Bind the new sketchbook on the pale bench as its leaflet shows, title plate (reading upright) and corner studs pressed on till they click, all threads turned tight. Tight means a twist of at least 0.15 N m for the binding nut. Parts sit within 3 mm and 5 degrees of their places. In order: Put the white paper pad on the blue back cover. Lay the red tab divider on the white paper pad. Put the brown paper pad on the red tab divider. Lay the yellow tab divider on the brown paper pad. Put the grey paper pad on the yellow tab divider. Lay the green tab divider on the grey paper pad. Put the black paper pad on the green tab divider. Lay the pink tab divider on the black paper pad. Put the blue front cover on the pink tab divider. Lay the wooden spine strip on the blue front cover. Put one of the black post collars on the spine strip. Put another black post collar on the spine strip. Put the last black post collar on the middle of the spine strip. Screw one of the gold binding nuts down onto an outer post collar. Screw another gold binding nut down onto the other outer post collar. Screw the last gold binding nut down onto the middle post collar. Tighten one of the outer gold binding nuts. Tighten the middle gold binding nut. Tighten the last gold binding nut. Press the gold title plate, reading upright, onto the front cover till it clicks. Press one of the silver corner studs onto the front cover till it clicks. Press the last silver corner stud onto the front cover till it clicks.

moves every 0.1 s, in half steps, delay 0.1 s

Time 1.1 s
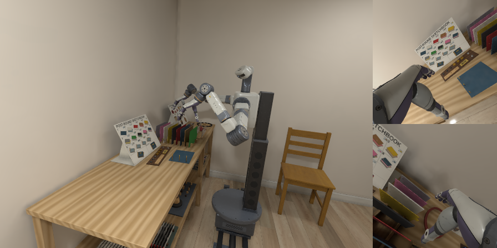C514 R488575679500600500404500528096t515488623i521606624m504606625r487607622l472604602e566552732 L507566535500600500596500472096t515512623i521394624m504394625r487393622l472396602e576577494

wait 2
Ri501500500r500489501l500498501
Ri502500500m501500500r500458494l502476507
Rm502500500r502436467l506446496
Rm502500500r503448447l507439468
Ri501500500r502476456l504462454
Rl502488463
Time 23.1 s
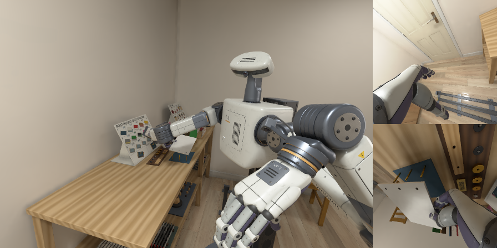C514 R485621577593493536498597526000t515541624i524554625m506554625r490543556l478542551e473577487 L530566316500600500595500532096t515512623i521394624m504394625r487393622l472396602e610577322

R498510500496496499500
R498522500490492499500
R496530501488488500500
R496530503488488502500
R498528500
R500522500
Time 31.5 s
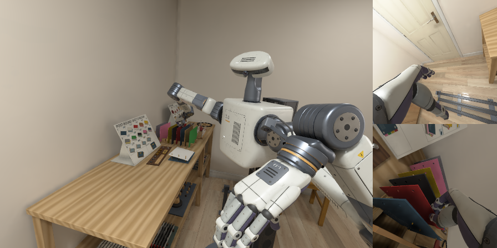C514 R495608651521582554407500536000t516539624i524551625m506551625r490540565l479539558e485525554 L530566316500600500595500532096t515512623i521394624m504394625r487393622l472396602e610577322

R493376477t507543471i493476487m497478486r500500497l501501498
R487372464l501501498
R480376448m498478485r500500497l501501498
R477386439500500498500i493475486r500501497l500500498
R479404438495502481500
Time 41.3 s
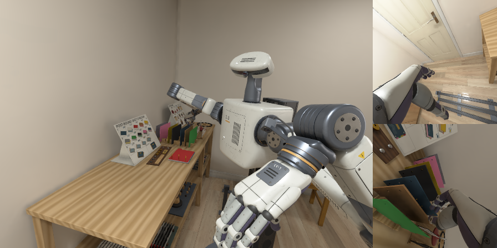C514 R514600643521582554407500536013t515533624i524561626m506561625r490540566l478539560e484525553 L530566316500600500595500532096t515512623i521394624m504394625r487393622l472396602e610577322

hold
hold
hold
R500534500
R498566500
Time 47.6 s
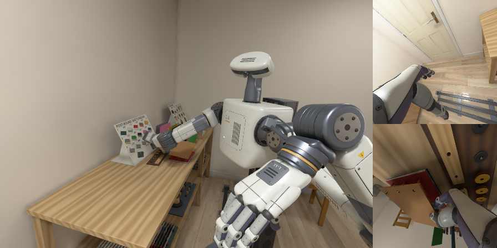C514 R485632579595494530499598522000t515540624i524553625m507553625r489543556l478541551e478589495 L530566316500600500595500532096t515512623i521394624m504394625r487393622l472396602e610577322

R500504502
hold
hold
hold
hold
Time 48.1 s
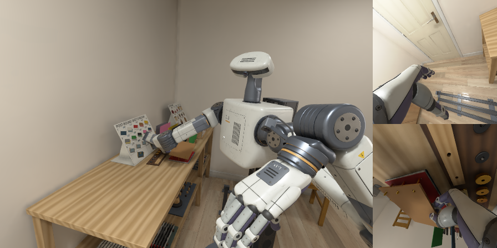C514 R485633579595494530499598522000t515540624i524553625m507553625r489543556l478541551e478590496 L530566316500600500595500532096t515512623i521394624m504394625r487393622l472396602e610577322

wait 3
R500502502496500503500
R500506502493500505500
R500508502489500506500
R500508502489500506500t505534481i495481490m498483490
Rt501513495i498493497m499494497
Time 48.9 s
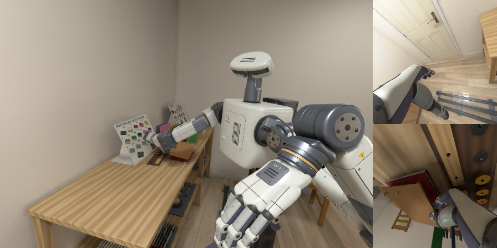C514 R485634580595498530497598518000t515540624i524553625m507553625r489543556l478541551e477589496 L530566316500600500595500532096t515512623i521394624m504394625r487393622l472396602e610577322

R500502500498500502500t500499500i500501500m500501500
Rt500497500i500503500m501503500
Rt500496500i500505500m501505500
Rt500495500i500507500m500506500r500500503l500500503
Ri500506499m499506500r500499504l500499503
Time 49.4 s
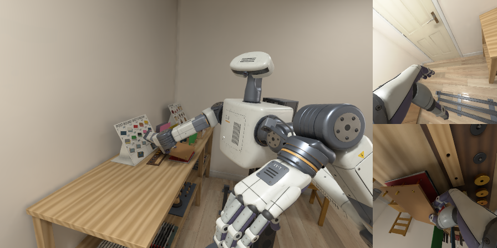C514 R485635580595501530494599515006t515536624i524557625m507556625r489543556l478541551e477588497 L530566316500600500595500532096t515512623i521394624m504394625r487393622l472396602e610577322

Rt500498500m499505500r501498507l501498506
Ri500501500r500499504
R504500497i500499500r500501504l500500503
R504502497500500502500i500498500m500499500r500500502l500500502
R495500507504500512500i500497500m500498500r500500502
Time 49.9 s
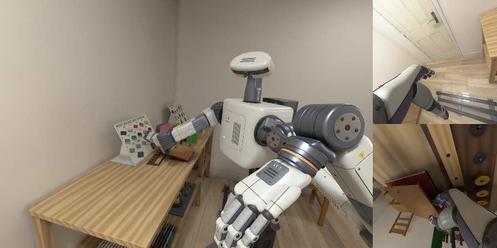C514 R485635580595501530494599515016t515533624i524563625m506564625r490541563l478540557e477588496 L530566316500600500595500532096t515512623i521394624m504394625r487393622l472396602e610577322

R483498519505500521500
R476494528508500525500m500497500r500499501l501500501
R476494530507500519500r500499501
R476490528504500512500m500497500
R479482523501500506500i499498500m500499500r500500501
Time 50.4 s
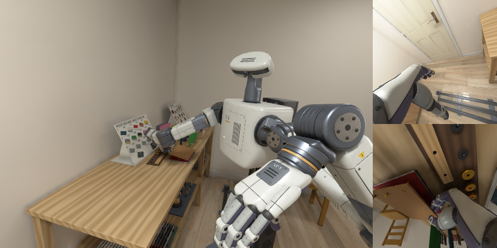C514 R482635584594513530481596520014t515532624i524561625m506561625r490540565l479539559e475585498 L530566316500600500595500532096t515512623i521394624m504394625r487393622l472396602e610577322

R480446527501500508500e482460515
R483408539504500514500i499500500
R492394570508498529500i500501500
R502406599513498545500
R508414620514498555500
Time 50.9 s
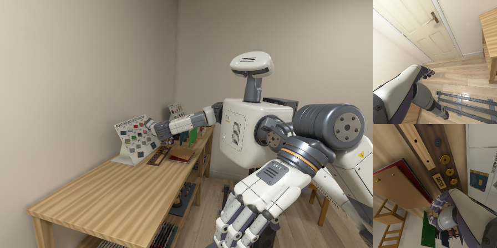C514 R477621593592523531469593522013t515532624i523560625m506560625r490540566l479539559e471575502 L530566316500600500595500532096t515512623i521394624m504394625r487393622l472396602e610577322

R508422624514498557500
R508424624517498560500
R510430620519498562500
R507440616519496562500
R506452610517496562500
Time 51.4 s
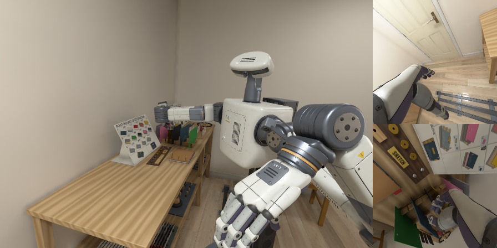C514 R478602623571559538430563533013t515532624i523561625m506560625r490540566l479539559e467554520 L530566316500600500595500532096t515512623i521394624m504394625r487393622l472396602e610577322

R504462607518496564500
R501472601517496562500
R498480599517496558500
R498490593516498550500
R495520563511498533500
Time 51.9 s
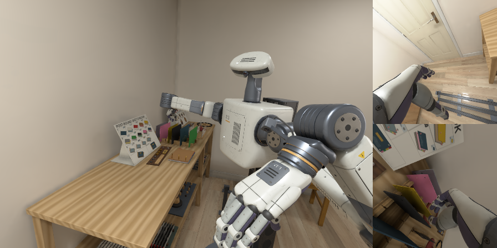C514 R478594650533580549408516536013t515532624i523561625m506560625r490540566l479539559e474538541 L530566316500600500595500532096t515512623i521394624m504394625r487393622l472396602e610577322

R494546527504498516500
R492540503
hold
R498502498
hold
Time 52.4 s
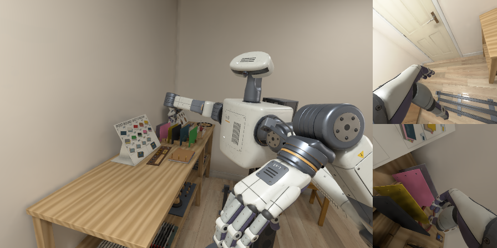C514 R477600658521582553407500536013t515532624i523561625m506560625r490540566l479539559e478540549 L530566316500600500595500532096t515512623i521394624m504394625r487393622l472396602e610577322

hold
hold
hold
hold
hold
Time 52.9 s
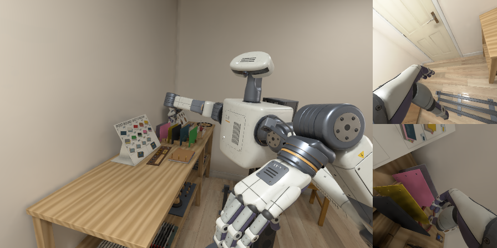C514 R477600658521582553407500536013t515532624i523561625m506560625r490540566l479539559e478540549 L530566316500600500595500532096t515512623i521394624m504394625r487393622l472396602e610577322

R502534498
R501566496
R500568498502502500500
R498546500t500504501i500495500m500495500
R500522500
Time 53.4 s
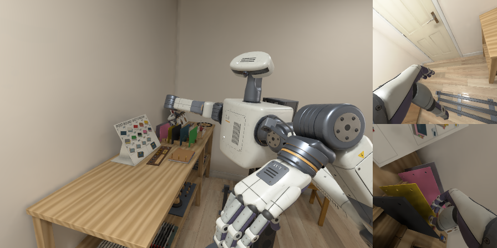C514 R477610658521582553407500537013t515533624i523561626m506560625r490540566l479539559e479544550 L530566316500600500595500532096t515512623i521394624m504394625r487393622l472396602e610577322

Rt500504500i500494500m500495500
Rt500506500i500494500m500495500
Rt500506500m500494500
R500500500i500500499m500500499
R502496500t500508497i499493498m499495497
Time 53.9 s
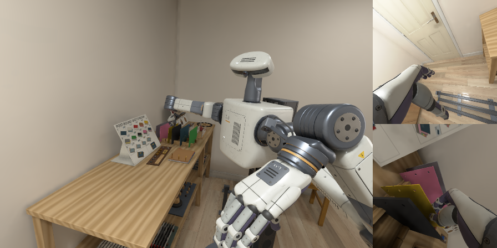C514 R477612657521582554407500537000t515539625i524554626m506554626r490540566l479539559e479545550 L530566316500600500595500532096t515512623i521394624m504394625r487393622l472396602e610577322

R502478500t503527487i496484493m499486492r500500498l500500498
R500454500t506540474i493475487m498477486r500500497e495488491
R499420496t507544469i492473485m497476484l501500497
R496396488t507545469m495477486r500500497
R491380477i492475486r500500497l501501498
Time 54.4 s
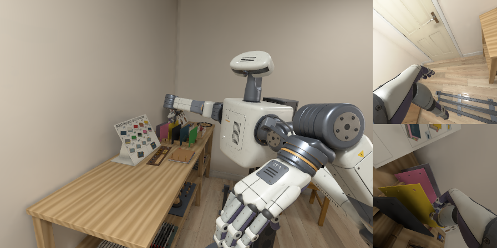C514 R477601657521582554407500537000t515542624i524552625m506552625r490540563l479540557e478542548 L530566316500600500595500532096t515512623i521394624m504394625r487393622l472396602e610576322

R485372464m498477485l500500498
R480378446m497476484r500500497l500500498
R478388434499500496500
R488410429495500479500r500501497l500501498
R500436433490504457500
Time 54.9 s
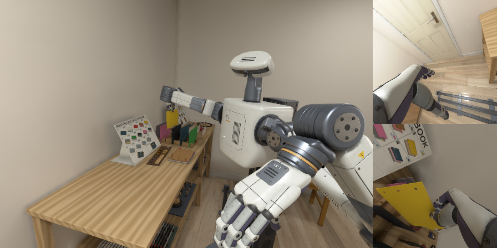C514 R473572646522581553407502537000t515542624i524552626m507552625r490540559l479540554e474529536 L530566316500600500595500532096t515512623i521394624m504394625r487393622l472396602e610576322

R511472436488506443500e479532453
R513500435487506439500r500501498l500501498
R512520433487506439500
R512528430487506439500
R514546427485506440500r499501499
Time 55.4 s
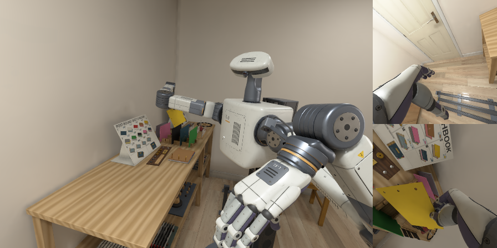C514 R477568629560567544420546538000t515542624i524552626m507552625r490542556l478542551e469535523 L530566316500600500595500532096t515512623i521394624m504394625r487393622l472396602e610577322

R515564421485506438500
R512580419485506440500
R510590416487506439500
R510598414487506441500
R511604413487506441500
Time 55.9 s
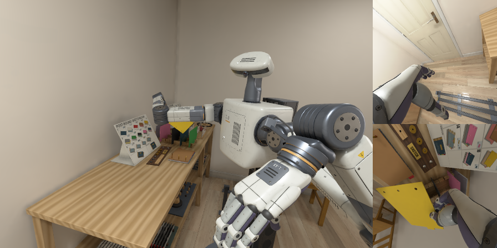C514 R481584608588532534456583534000t515542624i524552626m507552625r490542556l478542551e467556511 L530566316500600500595500532096t515512623i521394624m504394625r487393622l472396602e610577322

R511608413486506443500
R511610411488506447500
R510612416490506457500
R509612422493504469500
R507596438495502482500
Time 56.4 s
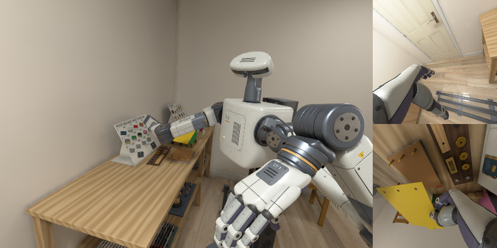C514 R484609587596495529498597526000t515542624i524552626m507552625r490542556l478542551e473581499 L530566316500600500595500532096t515512623i521394624m504394625r487393622l472396602e610577322

R506570457
R503536477
R501514492
hold
hold
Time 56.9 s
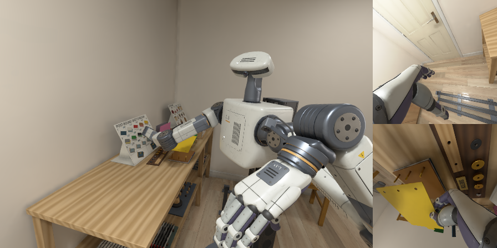C514 R485621579595490529503597525000t515542624i524552626m507552625r490542556l478542551e478589494 L530566316500600500595500532096t515512623i521394624m504394625r487393622l472396602e610577322

hold
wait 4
R498510498499496504500
R496520499497492508500
R495526497498488512500
R497524496498488512500
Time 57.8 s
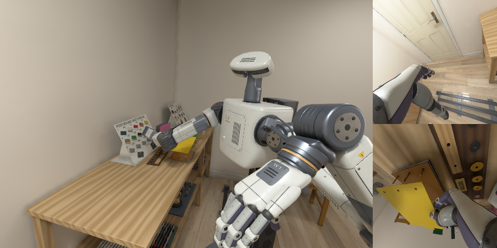C514 R485623579595493531499597524000t515542624i524552626m507552625r490542556l478542551e478589493 L530566316500600500595500532096t515512623i521394624m504394625r487393622l472396602e610577322

R500522498
R500522500
R500520502
R500518500
R500514502
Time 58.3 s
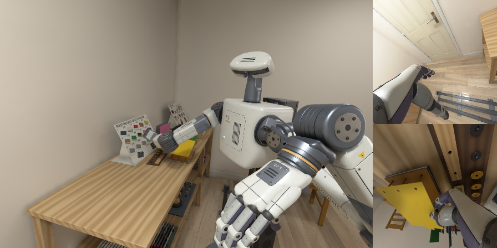C514 R484629579593499536493597523000t515542624i524552626m507552625r490542556l478542551e479590491 L530566316500600500595500532096t515512623i521394624m504394625r487393622l472396602e610577322

R500512502
R498510500
R498508498
R497508496t509544470i492474485m497476483r500501500
R501506496
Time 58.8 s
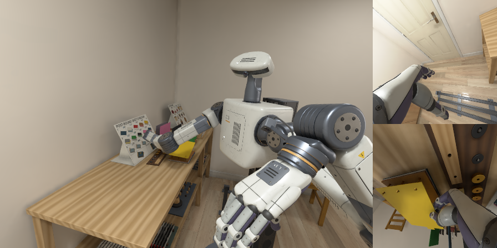C514 R484632579593499536493597523000t515542624i524552626m507552625r490542556l478542551e480591492 L530566316500600500595500532096t515512623i521394624m504394625r487393622l472396602e610577322

R504506497
R504506499
R502506502
R498504502
R498502502
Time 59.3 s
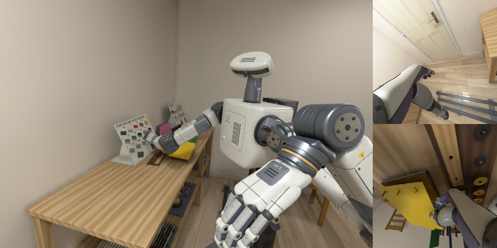C514 R484633579593499536493597522000t515542624i524552626m506552625r490543556l478542551e480592492 L530566316500600500595500532096t515512623i521394624m504394625r487393622l472396602e610577322

hold
hold
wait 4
R500504502495500507500
R502506502492500511500
R502508502490500514500
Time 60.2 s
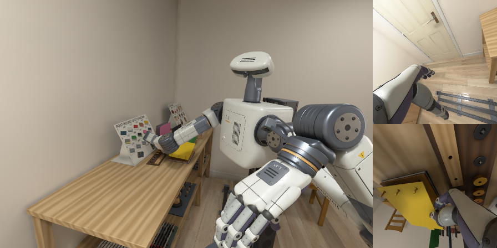C514 R484634579593500536491597522000t515542624i524552626m506552625r490543556l478542551e480592492 L530566316500600500595500532096t515512623i521394624m504394625r487393622l472396602e610577322

R502508502488500514500
R502510502488500514500
R505508503490500514500t506535480i494480490m498481489
R502506502493500509500t502513495i498493497m499493496
Rt500499500i500501500m500501500
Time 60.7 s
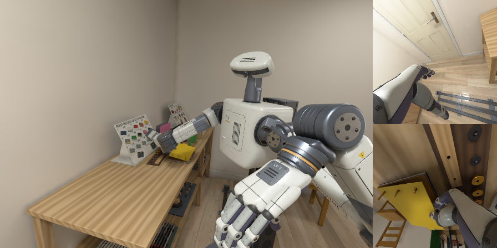C514 R485637580592514535480597512000t515542624i524552626m506552625r490543556l478542551e478589492 L530566316500600500595500532096t515512623i521394624m504394625r487393622l472396602e610577322

Rt500497500i500503500m500503500
Rt500496500i500505500m500505500
Rt500492499i500508499m500508499r500498503l500498504
Rt500493500i499507499r500497504l500499503
Rt500496501i499504500m500503500r500499505l501498506
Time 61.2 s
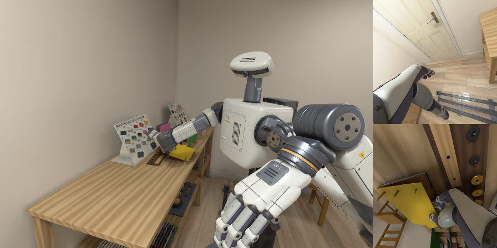C514 R485637580592517535478597511007t515537624i524558626m506558625r490543557l478541552e478588492 L530566316500600500595500532096t515512623i521394624m504394625r487393622l472396602e610577322

Rr500499503
R502502498500500502500i500499500l500500503
R504502497501500506500r500500502l500500502
R497500507505500521500r500500502
R487496518509500535500r500500502e490474485
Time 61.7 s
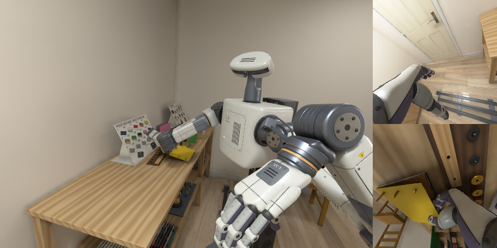C514 R485637580592518535477597511014t515532625i524561625m506561625r490540562l478540558e478588491 L530566316500600500595500532096t515512623i521394624m504394625r487393622l472396602e610577322

R477494526511500535500r500500502l501500501
R476494528507500523500r500500502
R477494526504500512500r500500502
R477482524
R475448524501500504500
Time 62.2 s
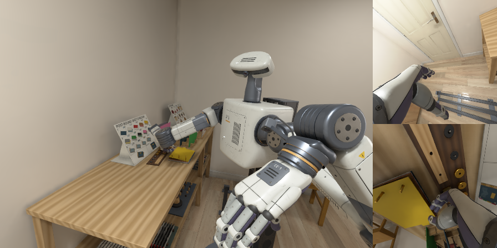C514 R480637585586535537457589517014t515532625i524561625m506562626r490540565l479539559e475584492 L530566316500600500595500532096t515512623i521394624m504394625r487393622l472396602e610577322

R475412534503500508500
R475404560505500519500
R475416591508500529500
R476430609511502535500
R474436613511502537500
